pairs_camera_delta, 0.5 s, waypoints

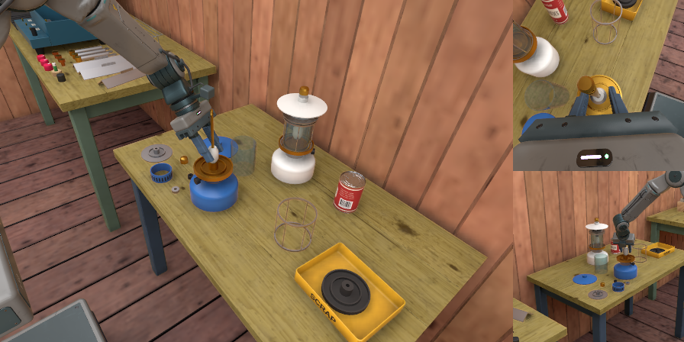R -109 -47 855, 45 82 36, -41 55 -73, 38. Base. Camera 661, 5 -77 -63

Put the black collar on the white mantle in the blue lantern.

position x=-53 y=-40 z=+11 rotation rx=+0.0 ry=+1.1 rz=+0.9
